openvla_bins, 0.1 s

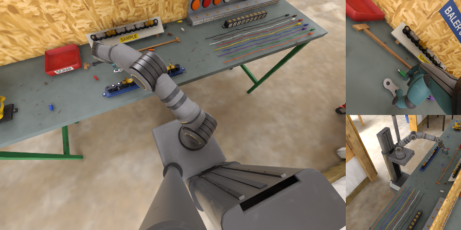R -336 -293 698, 0 37 93, -18 -91 36, 16, tips 14 20 90, 14 59 91, 6 36 62. Base. Camera 577, 0 -36 -93

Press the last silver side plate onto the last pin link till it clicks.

128 128 128 128 128 128 48 128 128 128 128 128 128 128 128 128 128 128 128
